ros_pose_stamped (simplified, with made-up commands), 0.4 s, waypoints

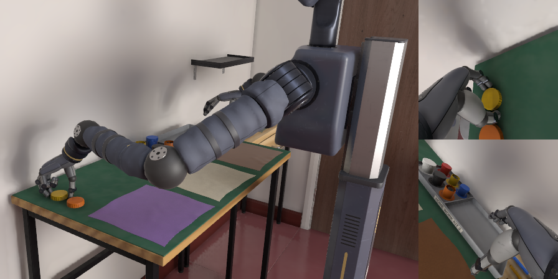R 496 -283 122, 27 12 -96, 87 41 29, 96, tips 15 -12 123, 21 106 124, 4 106 125, -13 107 122, -28 104 102. L 645 409 15, 0 0 -100, -94 -34 0, 53, tips 15 -13 124, 23 -80 126, 6 -81 126, -10 -40 66, -21 -39 59. Base. Camera -226 1129 541, 45 -84 -31, -87 -49 5
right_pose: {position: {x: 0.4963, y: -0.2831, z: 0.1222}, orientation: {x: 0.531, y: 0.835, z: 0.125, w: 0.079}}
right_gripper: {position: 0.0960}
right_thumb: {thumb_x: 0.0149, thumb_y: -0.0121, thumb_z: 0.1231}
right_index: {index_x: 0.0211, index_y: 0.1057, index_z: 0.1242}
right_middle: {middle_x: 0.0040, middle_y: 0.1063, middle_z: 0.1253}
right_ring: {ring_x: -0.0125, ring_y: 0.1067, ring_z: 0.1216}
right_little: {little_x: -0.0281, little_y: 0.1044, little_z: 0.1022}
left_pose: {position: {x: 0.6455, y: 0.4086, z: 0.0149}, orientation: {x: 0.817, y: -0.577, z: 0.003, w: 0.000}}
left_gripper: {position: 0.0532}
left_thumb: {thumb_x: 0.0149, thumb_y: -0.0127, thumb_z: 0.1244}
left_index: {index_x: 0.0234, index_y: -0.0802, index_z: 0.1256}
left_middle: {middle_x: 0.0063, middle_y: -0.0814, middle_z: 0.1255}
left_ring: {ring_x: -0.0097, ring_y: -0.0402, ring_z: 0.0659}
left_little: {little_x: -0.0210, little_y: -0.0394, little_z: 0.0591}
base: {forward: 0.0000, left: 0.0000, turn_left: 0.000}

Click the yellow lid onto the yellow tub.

right_pose: {position: {x: 0.4963, y: -0.2832, z: 0.1222}, orientation: {x: 0.531, y: 0.835, z: 0.125, w: 0.079}}
right_thumb: {thumb_x: 0.0149, thumb_y: -0.0120, thumb_z: 0.1231}
left_pose: {position: {x: 0.6455, y: 0.4086, z: 0.0149}, orientation: {x: 0.817, y: -0.576, z: 0.003, w: 0.001}}
left_gripper: {position: 0.0392}
left_thumb: {thumb_x: 0.0150, thumb_y: -0.0194, thumb_z: 0.1244}
left_index: {index_x: 0.0234, index_y: -0.0718, index_z: 0.1256}
left_middle: {middle_x: 0.0062, middle_y: -0.0736, middle_z: 0.1255}
left_ring: {ring_x: -0.0098, ring_y: -0.0402, ring_z: 0.0654}
left_little: {little_x: -0.0208, little_y: -0.0394, little_z: 0.0592}
